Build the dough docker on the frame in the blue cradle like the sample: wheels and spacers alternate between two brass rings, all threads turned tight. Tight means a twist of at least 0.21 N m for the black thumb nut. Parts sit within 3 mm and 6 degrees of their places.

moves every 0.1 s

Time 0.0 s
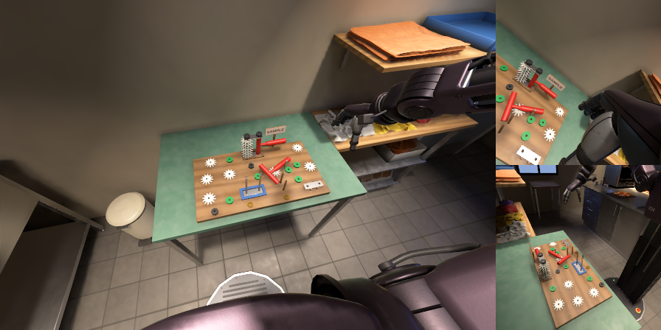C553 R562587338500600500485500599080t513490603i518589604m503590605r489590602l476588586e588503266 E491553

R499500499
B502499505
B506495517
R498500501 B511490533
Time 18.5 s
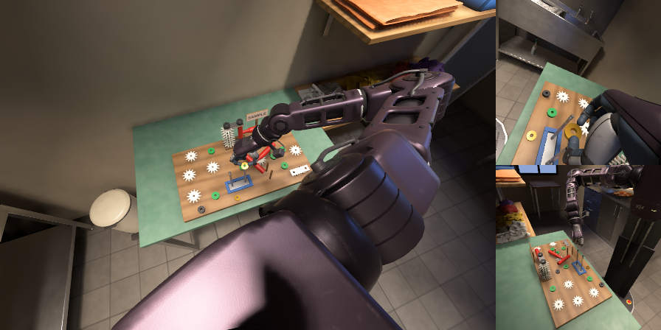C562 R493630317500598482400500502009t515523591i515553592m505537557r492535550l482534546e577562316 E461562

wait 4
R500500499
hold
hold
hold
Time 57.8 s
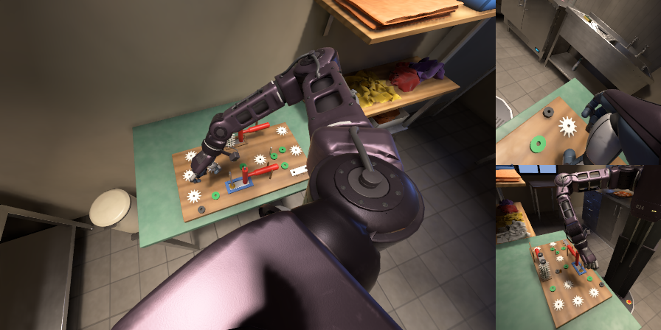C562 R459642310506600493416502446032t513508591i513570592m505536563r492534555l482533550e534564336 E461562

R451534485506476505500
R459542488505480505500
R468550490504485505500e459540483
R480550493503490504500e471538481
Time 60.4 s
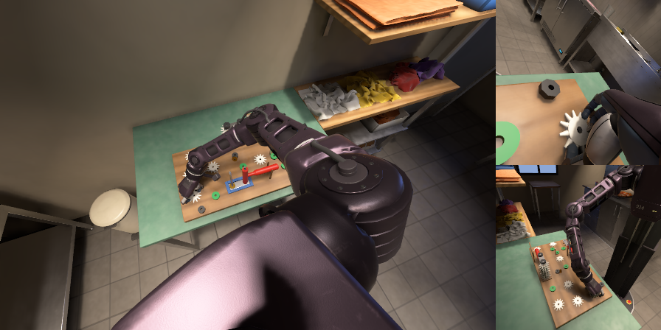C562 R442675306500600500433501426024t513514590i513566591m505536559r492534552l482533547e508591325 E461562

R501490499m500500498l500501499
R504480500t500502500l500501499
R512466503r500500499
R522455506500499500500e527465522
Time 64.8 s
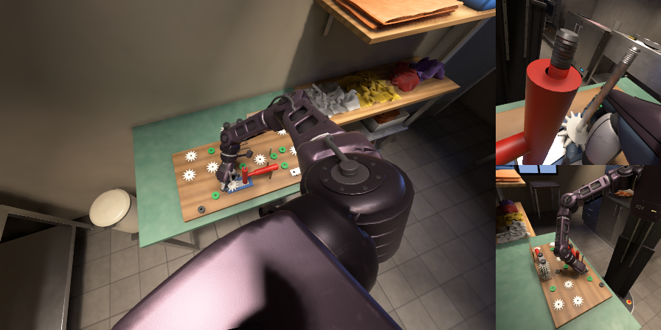C562 R480671316526595480440500420023t513514591i513564591m505536559r492534553l482534548e526585330 E461562

Rt498495501i499506501m500500503l500499502
Rt499495501r500500502
hold
hold
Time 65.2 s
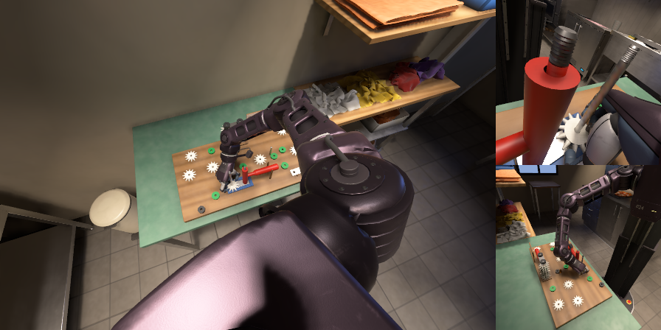C562 R480671316526595480440500420032t512508592i513570592m505536562r492534555l482533550e526585330 E461562

R500498499
R500496499
R500493499
R500488499
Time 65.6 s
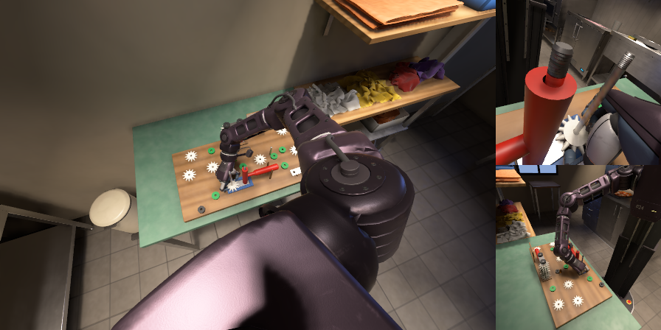C562 R480669316526595481440500420032t512508592i513570592m505536562r492534555l482533550e526584330 E461562

R500477499
R499466498
R497451497500499500500e513469511
R493442495500497499500
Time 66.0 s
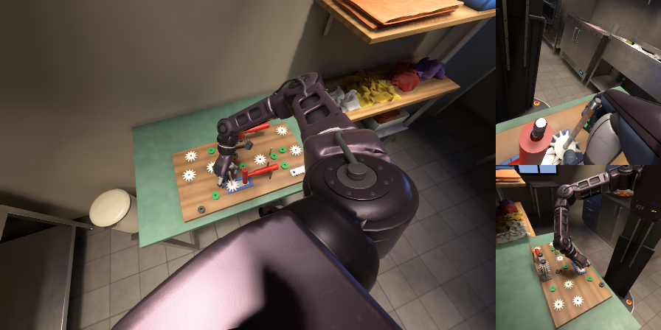C562 R480655315526595481441500420032t512508592i513570592m505536562r492534555l482533550e531576333 E461562

R483446489500491499500
R472461483499485499500
R466498480499482499500
R466533482499483498500
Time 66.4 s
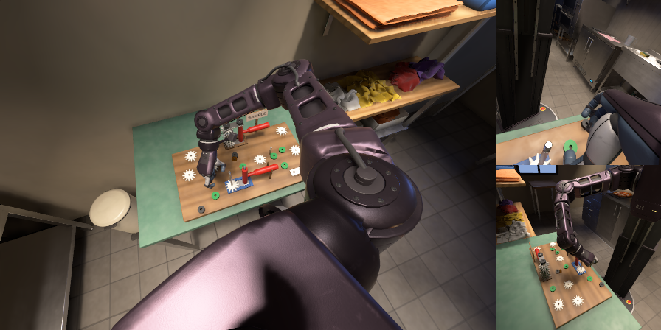C562 R470645310530594486457500410032t512508592i513570592m505536562r492534555l482533550e523570336 E461562

R472555484499485499500e445536482
R479558487500488500500
R488548492501493500500
R494536494501497500500
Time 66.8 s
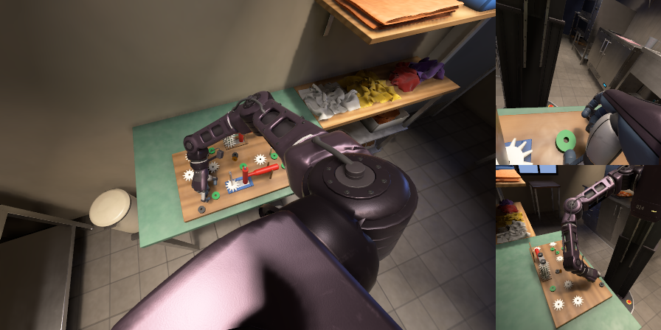C562 R463666306533594489470500405032t512508592i513570592m505536562r492534555l482533550e505584328 E461562

R498519497
hold
R499501499
R500500499
hold
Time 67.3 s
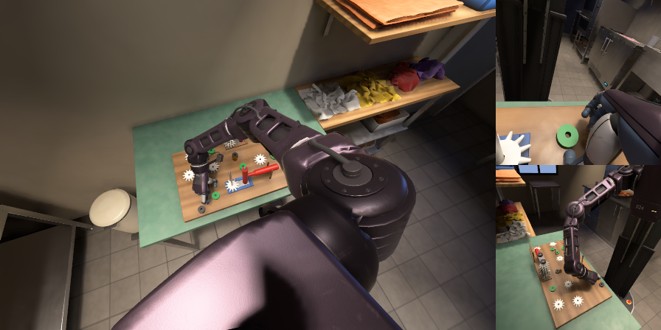C562 R462669306533594490470500404032t512508592i513570592m505536562r492534555l482533550e502588325 E461562

R501503499t501505499i501495500
R502508498500499500500
R504512497
R504512498i500497499
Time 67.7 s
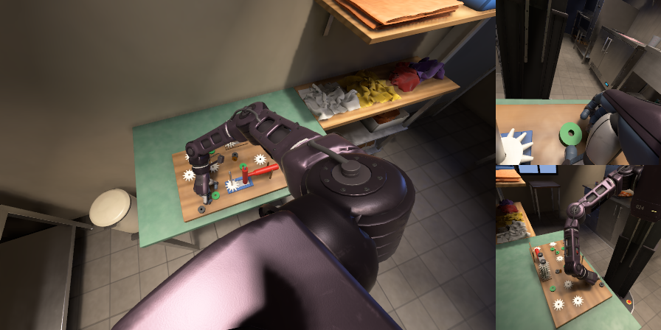C562 R463672305533594490471500404026t513513591i513566592m505536562r492534555l482533550e502589324 E461562

R503509498i500500499
R502506499
R501503499i500501500
hold
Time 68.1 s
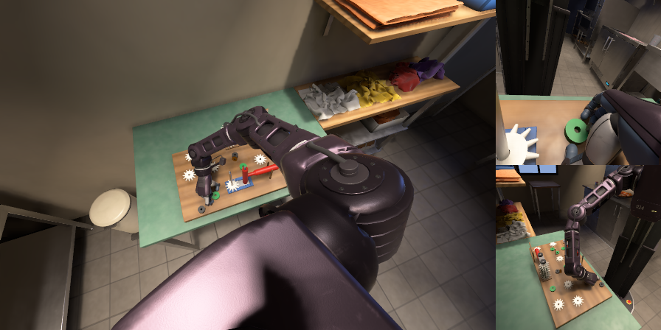C562 R464674305533594490471500404024t514513590i513565591m505536562r492534555l482533550e502591323 E461562

hold
Rt501511500i501489500
hold
Ri501490500
Rt500501500i500499500
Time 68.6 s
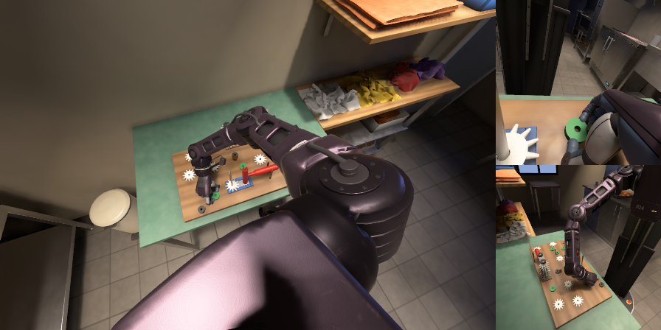C562 R464674305533594490471500404015t514520591i514558592m505536562r492534555l482533550e502591323 E461562

Rt499498499i500497499m500500499r500500499l500500499
Rt499500499i501496498m500500497r500500497l500500498
Rl501500498
Rt500504499i501494499m500500497r500500498l501500498
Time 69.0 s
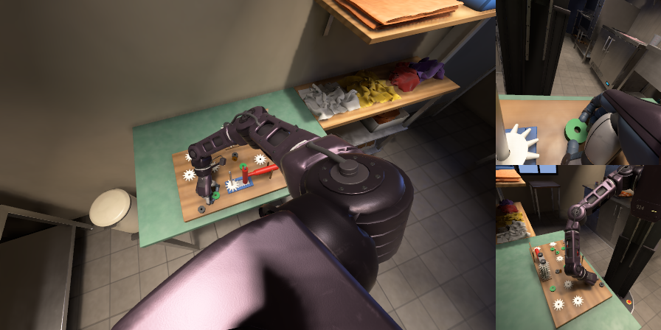C562 R464675305533594490471500404015t514518590i514557591m505536560r492534553l482533548e502591323 E461562

R500496499m500500497r500500498l501500498
R500490498r500500498l500500498
R501482499500501500500m500500497r500500498l500500498e507485511
R502474501t500501499i500496498r499500498l500501499
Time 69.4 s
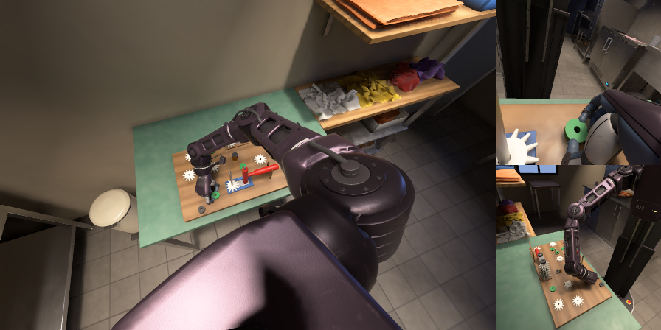C562 R464672305533594490471500404015t514519591i514557592m505536557r492534551l483533546e504589325 E461562

R504466502500503500500m500501499r499501499
R508458504500505500500m500501501l500501500
R512452507500507500500
R517447510499510500500m500500501e537463519
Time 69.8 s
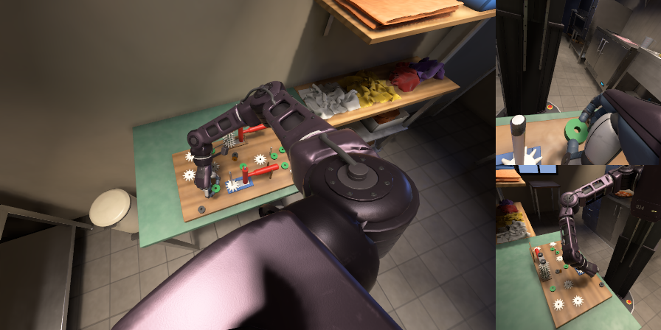C562 R467656307532594489465501406015t514519590i514557592m505537556r491535550l482534545e513578332 E461562

R520448513499512500500t500502499
R523453514499514500500t500503499i501495498m500500499
R523466514499514499500i501494498r500500499l500500499
R522480514500514499500t500503499m500500498r500501498
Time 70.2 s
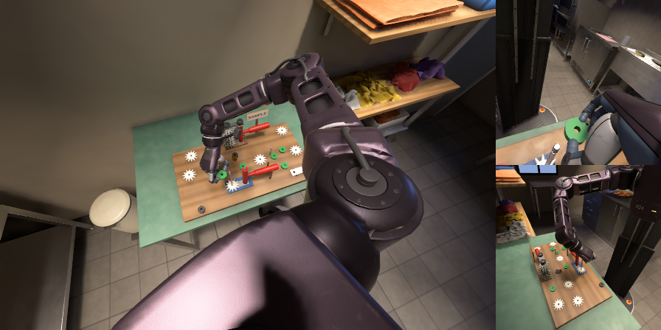C562 R474639312529594484452500413015t514519591i514557592m505537556r491535550l482534545e529566336 E461562

R517494511500511499500l500501499
R510506506t500502499i501495498l500501499
R504511502t500501499i501496499
R500508500500501500500m500500501r500499501l501499501
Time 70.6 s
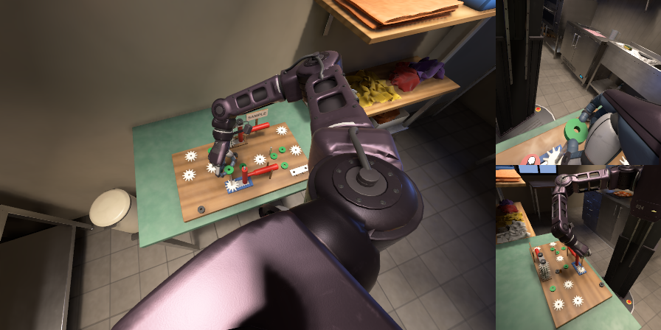C562 R480638316528594480441500419015t514519591i514557592m505537554r491536548l482535544e536566336 E461562

Rm500500502r500499502
R500499499500500500500
hold
hold
R499500499
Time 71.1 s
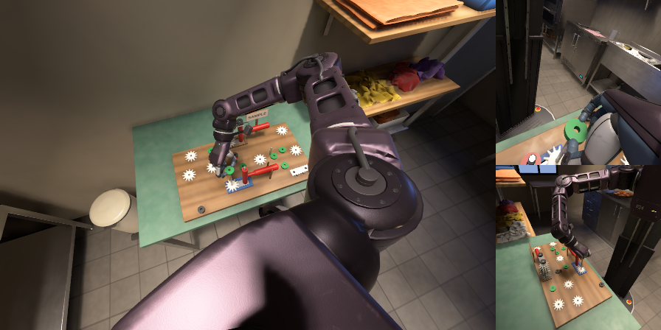C562 R480639316528594480441500419015t514519591i515557592m505537556r491535550l482534545e536566335 E461562

R499502499
R499503498
R499504498
R500505499
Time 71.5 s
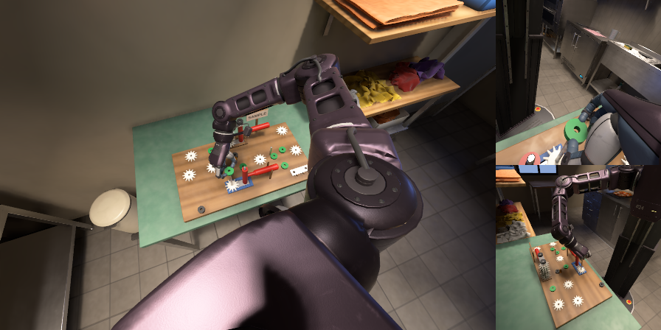C562 R480640315528594480441500419015t514519591i515557592m505537556r491535550l482534545e535567335 E461562

R500505499
R500505499
hold
R500502499
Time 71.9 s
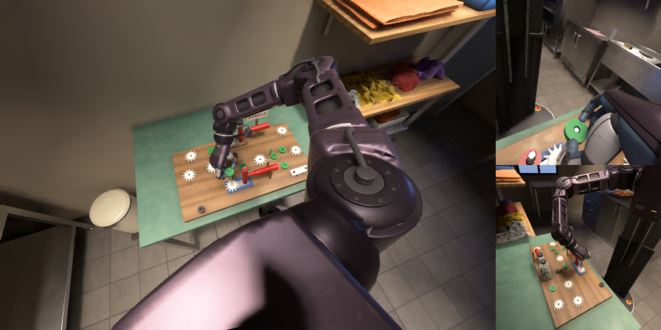C562 R480642316528594480441500419015t514519591i515557592m505537556r491535550l482534545e535568335 E461562

hold
hold
hold
R500511499
R500524499e492511498
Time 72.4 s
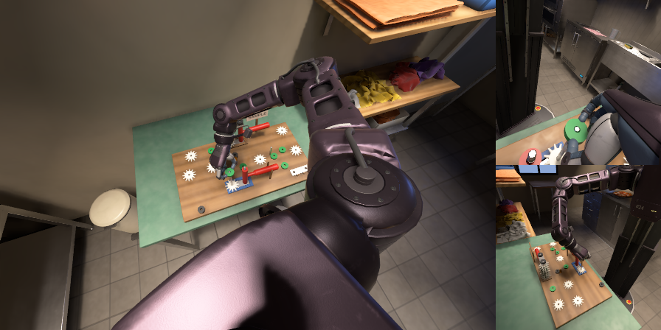C562 R480644316527594480441500419015t514519591i515557592m505537556r491535550l482534545e534569335 E461562

R499534499e487516497
R499538499
R499539498i500495498l500500501
R500539499
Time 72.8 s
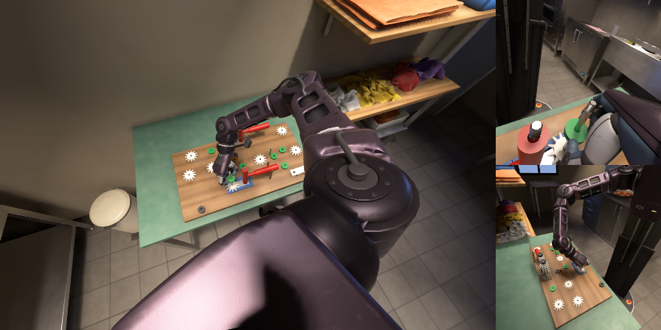C562 R480658315528594479441500419015t514519591i514557592m505537556r491535550l482534545e529577333 E461562

R500534499t500503500i500494498m500500499r500500499l500501500
R500528499t500503499i501494498r500501498l500501499
R500516499t500504499i501493498m500500498l500501498
R499506499i501494498m500500498r500501498
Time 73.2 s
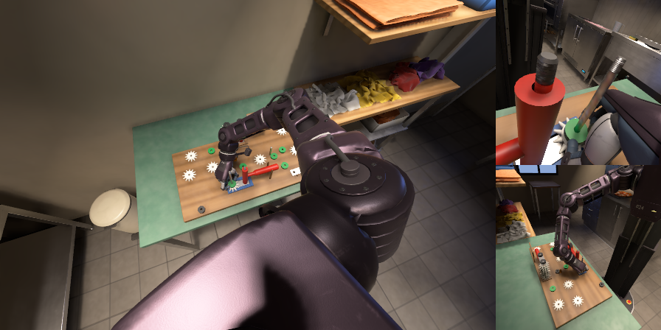C562 R480669316528594479441500419015t514519591i514557592m505537555r492536549l482535545e525584330 E461562

Rt500502499i500496498m500500499r500500499
Rt500501499m500500501r500500501l501499501
Rm500500502r500499502
Ri500498500m500500501r500500501
